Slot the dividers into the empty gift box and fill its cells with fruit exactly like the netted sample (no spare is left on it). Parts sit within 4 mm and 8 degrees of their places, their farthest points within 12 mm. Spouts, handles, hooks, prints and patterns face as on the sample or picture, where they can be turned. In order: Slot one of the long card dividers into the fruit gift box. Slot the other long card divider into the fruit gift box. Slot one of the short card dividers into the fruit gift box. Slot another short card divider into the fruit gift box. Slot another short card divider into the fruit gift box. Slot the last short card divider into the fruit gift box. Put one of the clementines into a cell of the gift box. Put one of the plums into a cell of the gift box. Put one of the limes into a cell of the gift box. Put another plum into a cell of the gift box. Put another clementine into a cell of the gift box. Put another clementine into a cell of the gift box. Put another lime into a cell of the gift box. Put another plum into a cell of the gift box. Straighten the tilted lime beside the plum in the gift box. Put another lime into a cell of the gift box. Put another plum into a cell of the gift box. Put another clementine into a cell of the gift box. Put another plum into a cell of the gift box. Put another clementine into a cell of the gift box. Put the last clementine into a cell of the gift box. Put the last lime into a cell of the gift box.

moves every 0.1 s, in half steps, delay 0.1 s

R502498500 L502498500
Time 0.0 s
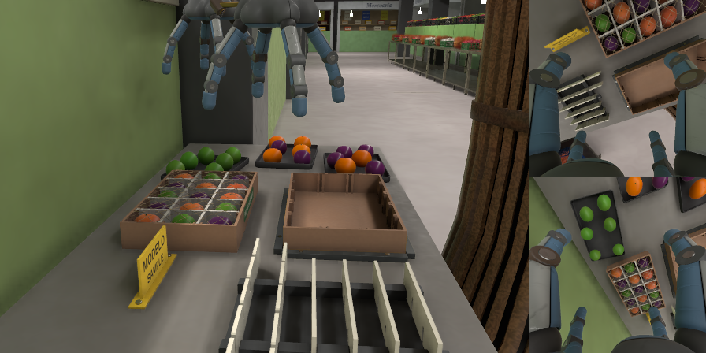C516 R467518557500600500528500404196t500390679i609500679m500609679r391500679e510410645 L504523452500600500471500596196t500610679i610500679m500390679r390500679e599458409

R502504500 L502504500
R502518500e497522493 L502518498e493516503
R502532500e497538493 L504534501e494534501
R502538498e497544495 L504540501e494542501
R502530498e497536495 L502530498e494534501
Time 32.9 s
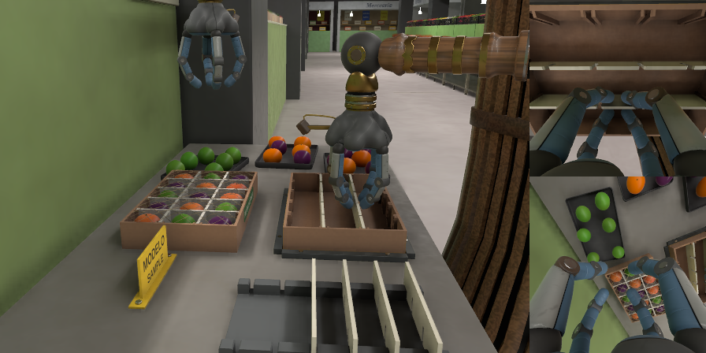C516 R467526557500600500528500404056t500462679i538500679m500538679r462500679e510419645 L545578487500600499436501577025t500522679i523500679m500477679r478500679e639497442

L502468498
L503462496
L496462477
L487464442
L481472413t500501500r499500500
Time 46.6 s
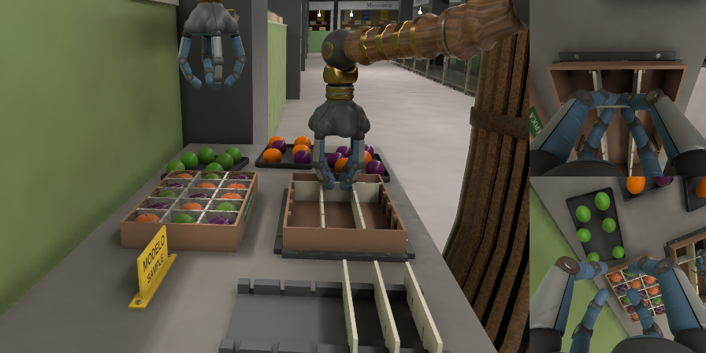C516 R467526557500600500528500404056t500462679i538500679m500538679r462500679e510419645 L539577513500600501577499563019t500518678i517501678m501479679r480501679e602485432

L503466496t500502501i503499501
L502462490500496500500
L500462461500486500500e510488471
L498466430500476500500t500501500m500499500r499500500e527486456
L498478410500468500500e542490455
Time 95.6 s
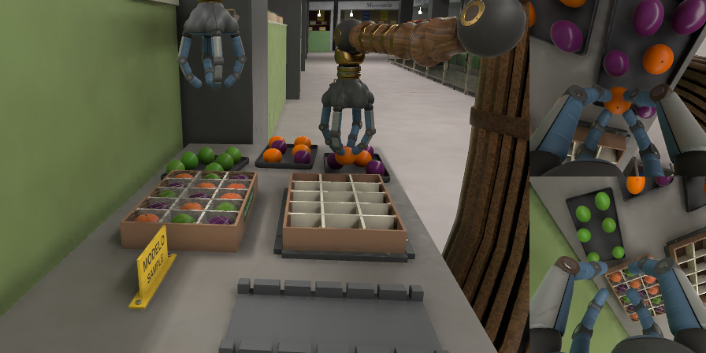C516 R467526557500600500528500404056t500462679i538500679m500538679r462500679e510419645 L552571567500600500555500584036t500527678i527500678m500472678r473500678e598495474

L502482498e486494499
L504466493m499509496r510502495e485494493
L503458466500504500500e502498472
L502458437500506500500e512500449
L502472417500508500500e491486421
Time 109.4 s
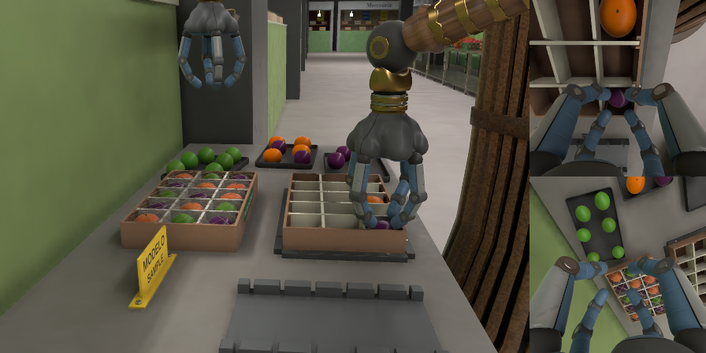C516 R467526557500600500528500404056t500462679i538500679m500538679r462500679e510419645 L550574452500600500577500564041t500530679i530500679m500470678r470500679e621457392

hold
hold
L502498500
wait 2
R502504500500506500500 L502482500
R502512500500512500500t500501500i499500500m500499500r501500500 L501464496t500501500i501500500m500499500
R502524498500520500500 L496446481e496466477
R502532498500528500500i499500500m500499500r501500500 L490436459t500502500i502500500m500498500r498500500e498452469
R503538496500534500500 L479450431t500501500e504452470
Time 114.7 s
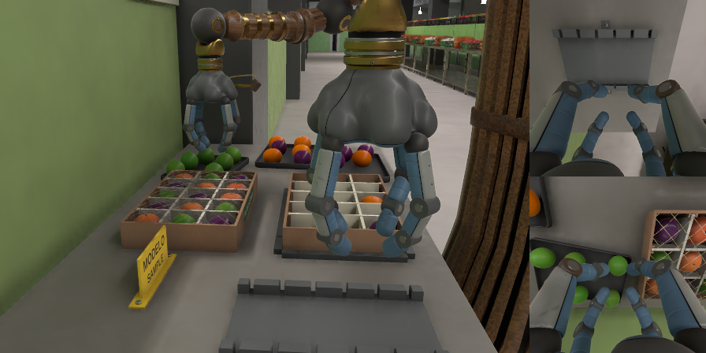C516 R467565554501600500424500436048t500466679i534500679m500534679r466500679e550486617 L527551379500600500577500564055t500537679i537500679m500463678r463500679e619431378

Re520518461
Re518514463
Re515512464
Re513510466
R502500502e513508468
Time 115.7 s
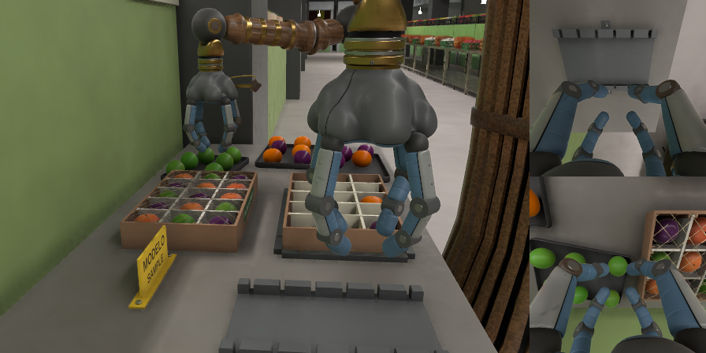C516 R467565553501600500424500435048t500466679i534500679m500534679r466500679e561494600 L527551379500600500577500564055t500537679i537500679m500463678r463500679e619431378

hold
R502510502500502500500
R502524502
R500540502500504502500
R500550502500506502500
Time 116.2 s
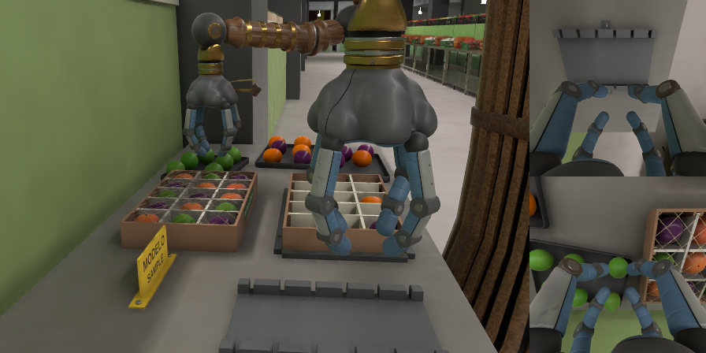C516 R466569554500600500423500437048t500466679i534500679m500534679r466500679e561494599 L527551379500600500577500564055t500537679i537500679m500463678r463500679e619431378

R502546500500506500500
R502534502t500503500i497500500m500497500r503500500
R502522502t500505500i495500500m500495500r505500500
R502510502t500505500i495500500m500495500r505500500
R502502502t500505500i494500500m500494500r506500500
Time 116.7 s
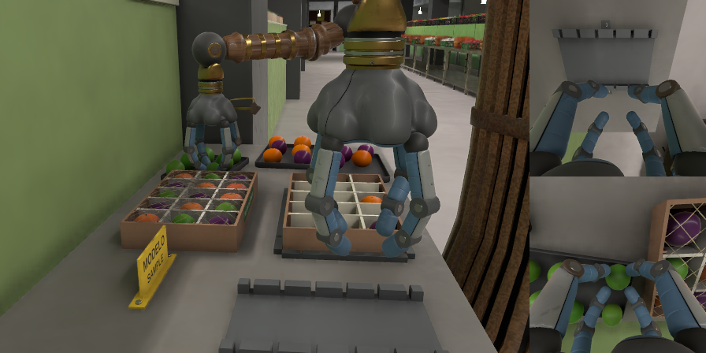C516 R466579553500600500421501439042t500470679i531500679m500531679r469500679e560494598 L527551379500600500577500564055t500537679i537500679m500463678r463500679e619431378

R502500502t500505500i494500500m500494500r506500500
Rt500502499i496500498m500496498r504500498
Rt500505497i492500495m500492495r508500495
Rt500508495i488500493m500488493r512500493
Rt500505497i492500496m500492496r507500496
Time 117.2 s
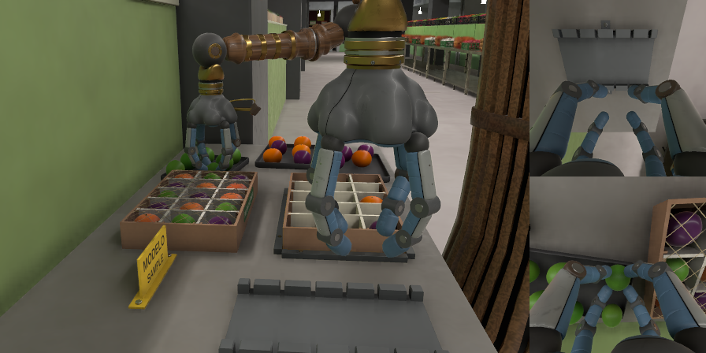C516 R466579554500600500421500439036t500472679i528500679m500528679r472500679e560494598 L527551379500600500577500564055t500537679i537500679m500463678r463500679e619431378

Rm500493497
R504496503
R504490503
R502482502
R500466502
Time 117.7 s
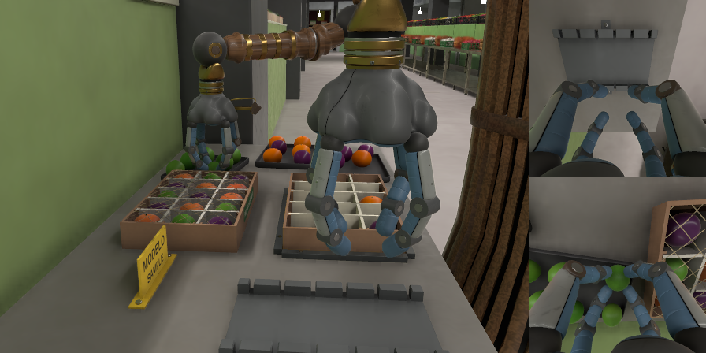C516 R466578554500600500421500439036t500473678i528500678m500528678r472500678e560494598 L527551379500600500577500564055t500537679i537500679m500463678r463500679e619431378

R500456502
R502470502500502500500i491500496m500492496r508500496
Rt500506497i490500495m500491495r509500496
R502498502t500507497i489500495m500489495r510500496
hold
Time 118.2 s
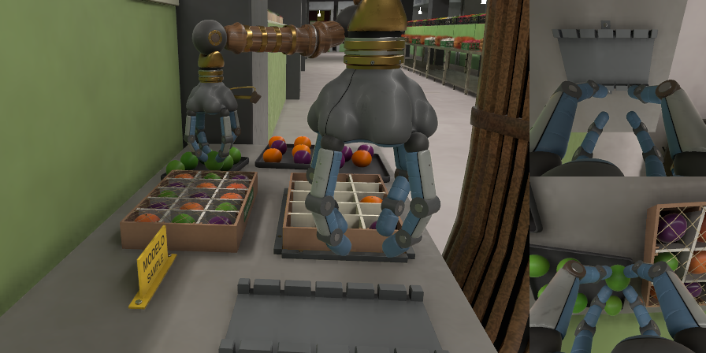C516 R466571553500600500420500440036t500473678i528500678m500528678r472500678e561494599 L527551379500600500577500564055t500537679i537500679m500463678r463500679e619431378

R502496502m501490496
R502480502
R506464499
R527456479
R548458455500498500500
R568474436
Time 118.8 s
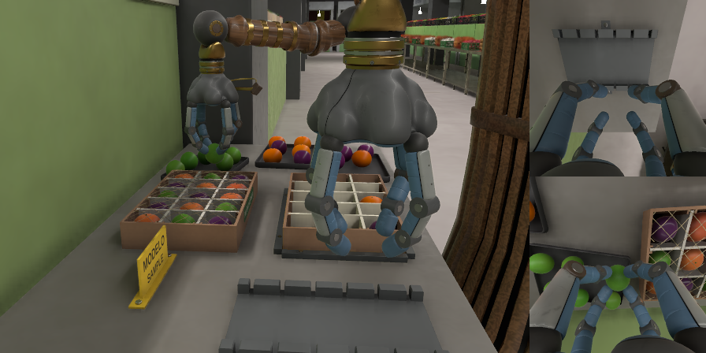C516 R468565551500600500420500440035t500473678i528500678m500528678r473500678e563495598 L527551379501600500577500564055t500537679i537500679m500463678r463500679e619431378

R576490427
R583500423
R580500424
R580500424498498500500
R580500424
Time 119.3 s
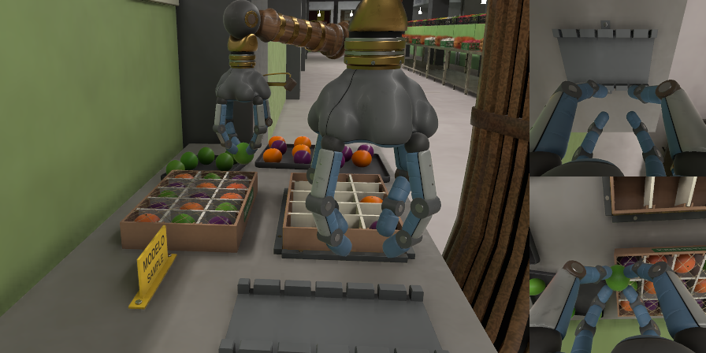C516 R488562532500600501421500439035t500473678i528500678m500528678r473500678e574499593 L527551378500600500577500564055t500537679i537500679m500463678r463500679e619431378

R580500424500498498500
R581498422
R579498422498498500500
R579498424498498500500
R580498424
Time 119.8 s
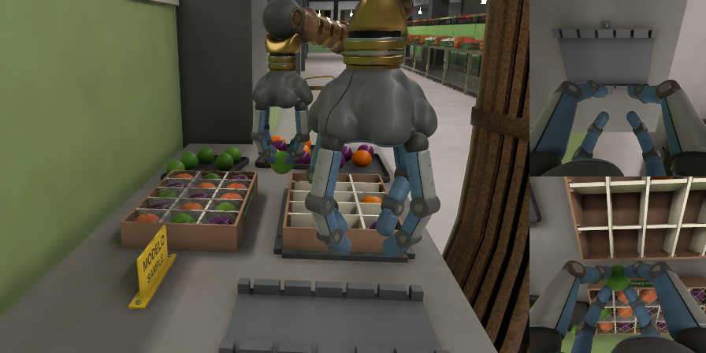C516 R510562510500600501422500438035t500473678i528500678m500528678r473500678e580501587 L527551379500600500577500564055t500537679i537500679m500463678r463500679e619431378

R580498424498498500500
R580500424
R580500424
R579498424498498500500
R579496424e472486466
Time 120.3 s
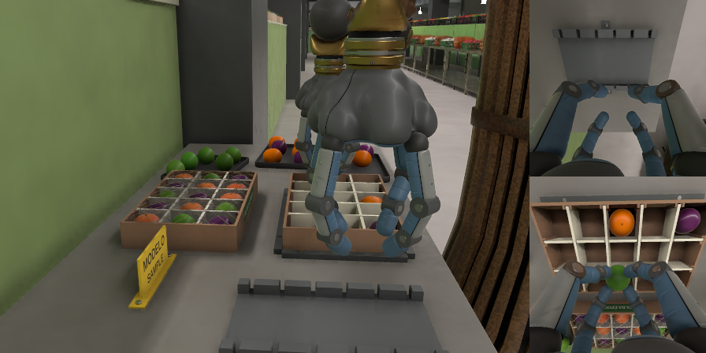C516 R532562489500600501422500437035t500473678i528500678m500528678r473500678e581500581 L527551379500600500577500564055t500537679i537500679m500463678r463500679e619431378

R578498426
R571502433
R550512453498498500500
R527520477
R509514496
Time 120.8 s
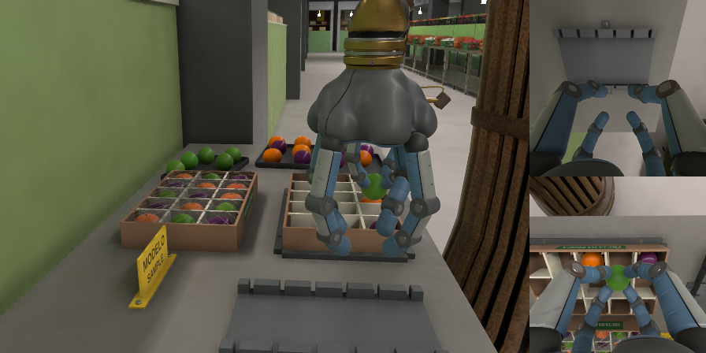C516 R551563470499600501423500436035t500473678i528500678m500528678r473500678e576497572 L527551378500600500577500564055t500537679i537500679m500463678r463500679e619430378

hold
Rt500506497i491499496m500491496r508501496
Rt500504498i493499497m500493497r506501497
R502500502
R500512502
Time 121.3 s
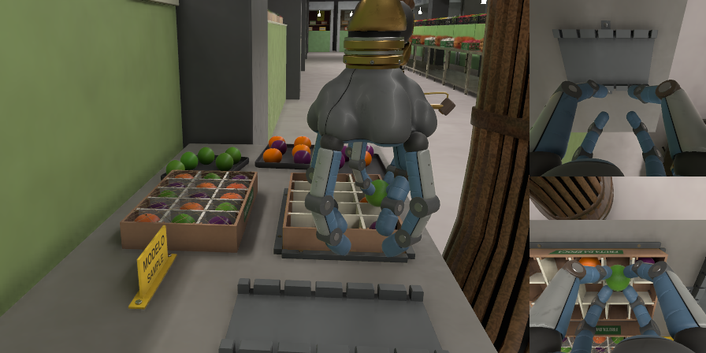C516 R552565469500600500423500436036t500473678i528500678m500528678r473500678e576497571 L527551379500600500577500564055t500537679i537500679m500463678r463500679e619430378

R499526504
R499532504
R499530504t500506498i492500497m500492497r508501497
R499522504t500507497i490500496m500491496r509501496
R502512502t500505498i492500497m500493497r507500497
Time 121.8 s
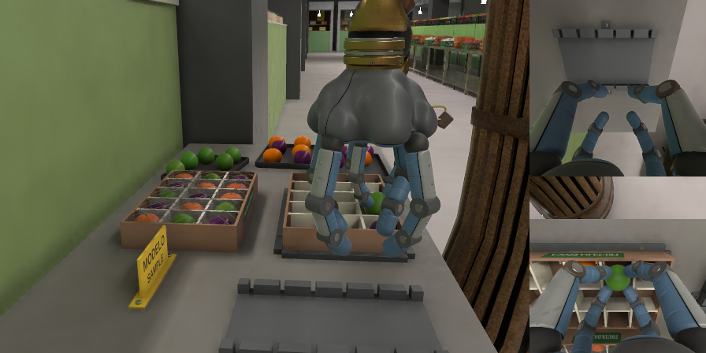C516 R552572469500600500423500436036t500472678i528499678m500528678r472500678e577497571 L527551379500600500577500564055t500537679i537500679m500463678r463500679e619430378

Rt500501499i497500499m500497499r502500499
R502498502t500499500i501500500m500501500r499500500
Rt500498500i501500500r498500500
Rt500498500i502500500m500502500r498500500
Rt500498500m500502500r498500500
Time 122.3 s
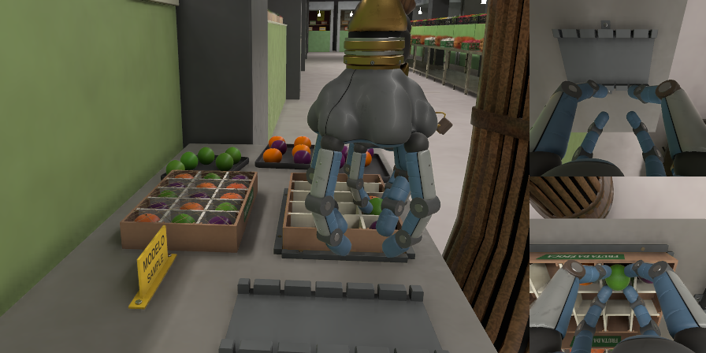C516 R552574469500600500423500436038t500471678i529500679m500529679r471500678e577497571 L527551379500600500577500564055t500537679i537500679m500463678r463500679e619430378

Rt500498500i502500500m500502500r498500500
Ri502500500m500502500
hold
Rt500499500
Rr499500500
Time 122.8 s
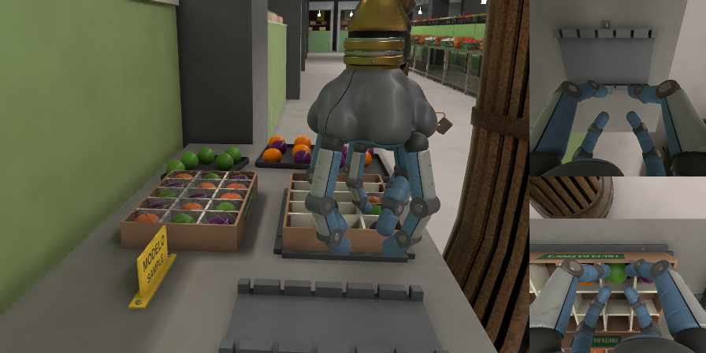C516 R552574469500600500423500436043t500469678i531500679m500531679r469500678e577497571 L527551379500600500577500564055t500537679i537500679m500463678r463500679e619430378

hold
hold
hold
hold
hold
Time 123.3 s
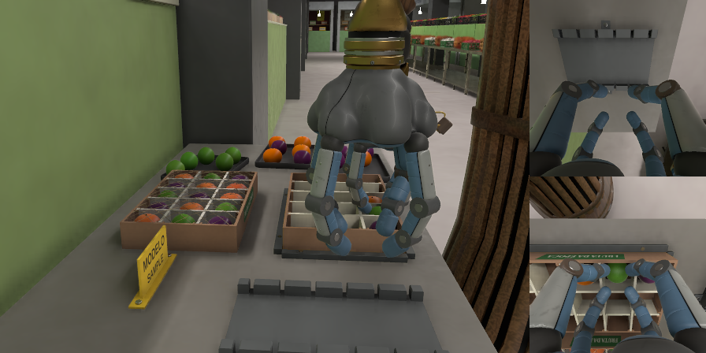C516 R552574469500600500423500436044t500468678i532500679m500532679r468500678e577497571 L527551379500600500577500564055t500537679i537500679m500463678r463500679e619430378

R502482502
R503462507
R502448531
R504446560500498500500
R507466589500496498500
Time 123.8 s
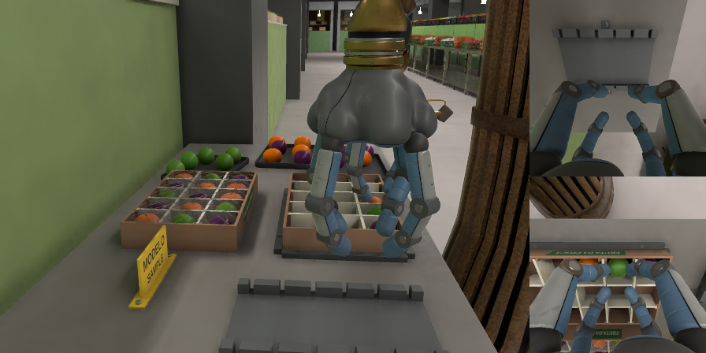C516 R552567472500600500423499436044t500468678i532500679m500532679r468500678e579498574 L527551378500600500577500564055t500537679i537500679m500463678r463500679e619430378

R509490610502496498500
R509502616502496500500
R509504616502496502500
R509504616504496501500
R507504616504496501500
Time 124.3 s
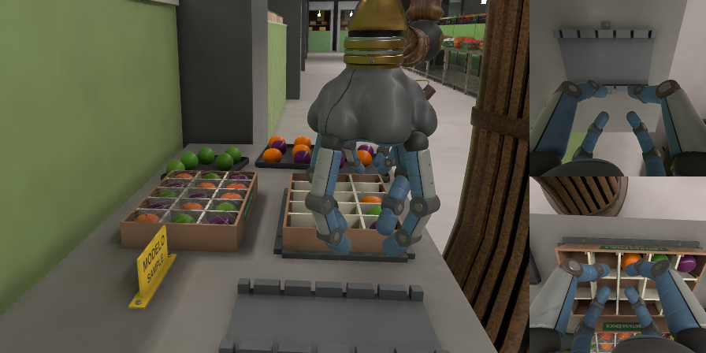C516 R553563499500600498426499433044t500468678i532500679m500532679r468500678e607504589 L527551379500600500577500564055t500537679i537500679m500463678r463500679e619430378

R507504616504496501500
R507502618504496501500
R507502618504496501500
R509504618502496500500
R509504616502496500500
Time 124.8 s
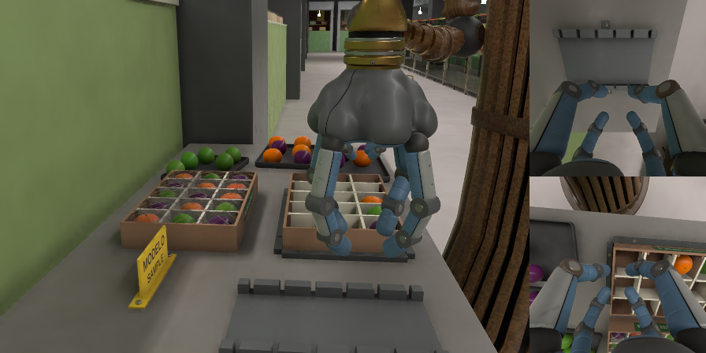C516 R554563529501600499429500430044t500468678i532500679m500532679r468500678e635501596 L527551379500600500577500564055t500537679i537500679m500463678r463500679e619431378

R507502616504496501500
R507502616504496501500
R507504618502496500500
R507504618502496500500
R507502616502496500500
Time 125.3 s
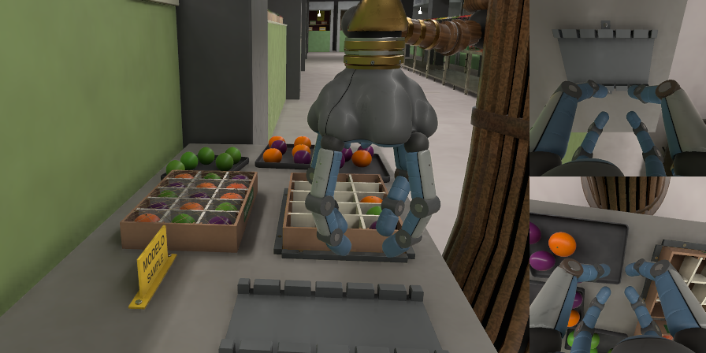C516 R555564560500600499431500427044t500468678i532500679m500532679r468500678e652496601 L527551379500600500577500564055t500537679i537500679m500463678r463500679e618431379

R510502614502496500500
R508502614502496500500
R506502613502496500500
R507502607502496500500
R506500583
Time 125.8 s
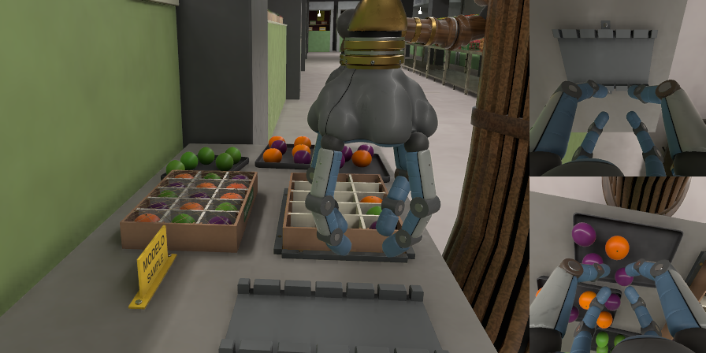C516 R557564591500600499434500425044t500468678i532500679m500532679r468500678e660492605 L527551379500600500577500564055t500537679i537500679m500463678r463500679e618431379

R503500554502498500500
R503500525
R502500509
hold
hold
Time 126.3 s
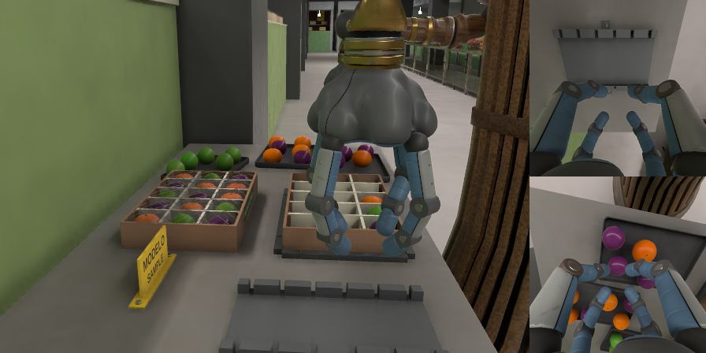C516 R557564604500600500436500423044t500468678i532500679m500532679r468500678e661491606 L527551379500600500577500564055t500537679i537500679m500463678r463500679e618431379

hold
hold
R500502502
hold
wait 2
R502510502500496500500
